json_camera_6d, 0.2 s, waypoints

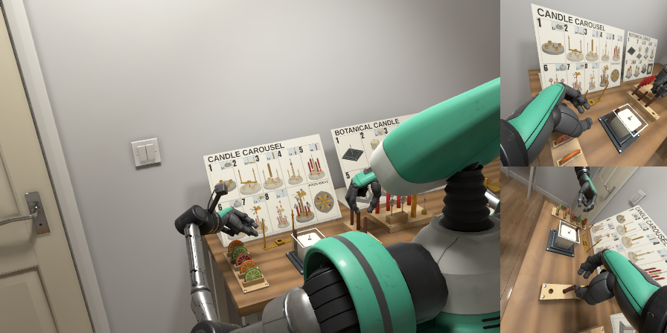R 335 125 1233, 3 94 35, -99 -1 10, 22, tips 15 29 124, 24 65 126, 6 65 125, -10 40 66, -22 39 60. L 7 179 1172, 82 49 30, 14 34 -93, 16, tips 15 -31 124, 24 -62 125, 6 -62 125, -10 -40 66, -21 -39 60. Base. Camera 1561, -9 -93 -35
{"right": {"position": [0.335, 0.125, 1.233], "rotation": [-0.097, 0.346, -0.933, -0.995, -0.007, 0.101], "gripper": 0.022, "thumb": [0.015, 0.029, 0.124], "index": [0.024, 0.065, 0.126], "middle": [0.006, 0.065, 0.125], "ring": [-0.010, 0.040, 0.066], "little": [-0.022, 0.039, 0.060]}, "left": {"position": [0.007, 0.179, 1.172], "rotation": [0.560, -0.801, -0.210, 0.140, 0.342, -0.929], "gripper": 0.016, "thumb": [0.015, -0.031, 0.124], "index": [0.024, -0.062, 0.125], "middle": [0.006, -0.062, 0.125], "ring": [-0.010, -0.040, 0.066], "little": [-0.021, -0.039, 0.060]}, "base": [0.000, 0.000, 0.000]}

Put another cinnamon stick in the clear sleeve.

{"right": {"position": [0.346, 0.146, 1.243], "rotation": [-0.097, 0.344, -0.934, -0.995, -0.002, 0.103], "gripper": 0.022, "thumb": [0.015, 0.029, 0.125], "index": [0.024, 0.066, 0.126], "middle": [0.006, 0.065, 0.125], "ring": [-0.010, 0.040, 0.066], "little": [-0.021, 0.039, 0.059]}, "left": {"position": [0.007, 0.180, 1.173], "rotation": [0.560, -0.801, -0.210, 0.140, 0.341, -0.930], "gripper": 0.016, "thumb": [0.015, -0.031, 0.124], "index": [0.024, -0.062, 0.125], "middle": [0.006, -0.062, 0.125], "ring": [-0.010, -0.040, 0.066], "little": [-0.021, -0.039, 0.060]}, "base": [0.000, 0.000, 0.000]}
